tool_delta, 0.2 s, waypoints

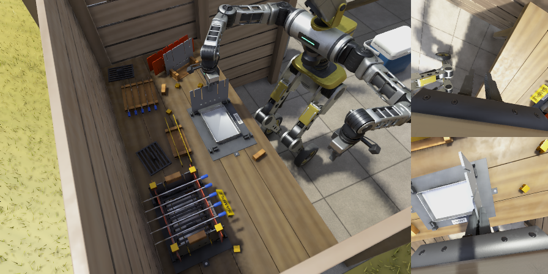R -19 943 909, -1 100 0, -39 0 92, 3. L 446 890 501, 0 100 -1, -83 0 -56, 23. Base. Camera 1096, -3 83 56, 100 4 0

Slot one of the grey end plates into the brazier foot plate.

R499500510500500500498 L500500500
